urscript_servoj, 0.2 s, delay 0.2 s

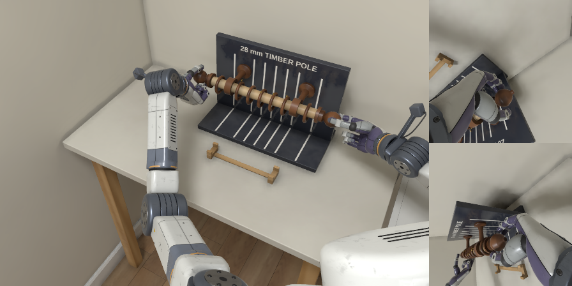R joints 74 19 -75 82 55 -29 139, 679 132 180, 13 99 0, 82 -11 -57, 49, tips 15 15 124, 23 79 126, 6 79 126, -10 40 66, -22 39 59. L joints 50 39 6 68 47 -78 155, 728 539 180, 99 -14 -2, 2 0 100, 48, tips 15 -15 124, 24 -78 125, 6 -78 125, -10 -40 66, -22 -39 59. Torso joints 636. Base. Camera -138 130 866, 65 28 -71, 38 -93 -2
servoj([1.2959, 0.3281, -1.3113, 1.4365, 0.9529, -0.5043, 2.4289]) # right
rq_move(125) # right
set_thumb([0.015, 0.015, 0.124]) # right
set_index([0.023, 0.079, 0.126]) # right
set_middle([0.006, 0.079, 0.126]) # right
set_ring([-0.010, 0.040, 0.066]) # right
set_little([-0.022, 0.039, 0.059]) # right
servoj([0.8719, 0.6809, 0.1126, 1.1943, 0.8156, -1.3577, 2.7061]) # left
rq_move(127) # left
set_thumb([0.015, -0.015, 0.124]) # left
set_index([0.024, -0.078, 0.125]) # left
set_middle([0.006, -0.078, 0.125]) # left
set_ring([-0.010, -0.040, 0.066]) # left
set_little([-0.022, -0.039, 0.059]) # left
set_torso([0.636])
set_base([0.000, 0.000, 0.0000])

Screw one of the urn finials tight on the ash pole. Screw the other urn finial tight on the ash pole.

servoj([1.3113, 0.4242, -1.3339, 1.5089, 1.0028, -0.4918, 2.4127]) # right
rq_move(95) # right
set_thumb([0.015, 0.010, 0.124]) # right
set_index([0.023, 0.085, 0.126]) # right
set_middle([0.006, 0.085, 0.126]) # right
set_ring([-0.010, 0.040, 0.065]) # right
set_little([-0.021, 0.039, 0.059]) # right
servoj([0.7639, 0.7207, 0.1809, 1.3280, 0.8596, -1.4065, 2.7282]) # left
rq_move(96) # left
set_thumb([0.015, -0.009, 0.124]) # left
set_index([0.023, -0.084, 0.125]) # left
set_middle([0.006, -0.084, 0.125]) # left
set_ring([-0.010, -0.040, 0.065]) # left
set_little([-0.021, -0.039, 0.059]) # left
set_base([0.000, 0.000, -0.0004])
